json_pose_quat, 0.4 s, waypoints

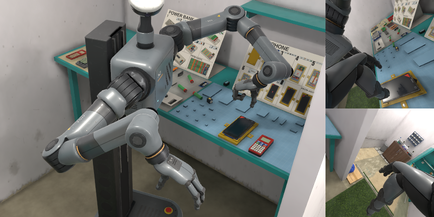R 351 -495 253, 0 0 -100, 100 0 0, 96, tips 17 -13 122, 29 106 123, 6 107 125, -18 107 121. L 445 172 162, 1 5 -100, 97 -23 0, 43, tips 17 -5 123, 27 -87 125, 6 -44 75, -13 -40 67. Base. Camera 519 -1188 1026, -25 78 -57, 95 32 2
{"right": {"position": [0.351, -0.495, 0.253], "rotation": [0.000, -0.708, -0.706, 0.002], "gripper": 0.096, "thumb": [0.017, -0.013, 0.122], "index": [0.029, 0.106, 0.123], "middle": [0.006, 0.107, 0.125], "ring": [-0.018, 0.107, 0.121]}, "left": {"position": [0.445, 0.172, 0.162], "rotation": [0.016, -0.786, -0.618, -0.018], "gripper": 0.043, "thumb": [0.017, -0.005, 0.123], "index": [0.027, -0.087, 0.125], "middle": [0.006, -0.044, 0.075], "ring": [-0.013, -0.040, 0.067]}, "base": [0.000, 0.000, 0.000]}

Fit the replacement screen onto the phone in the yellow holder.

{"done": true}
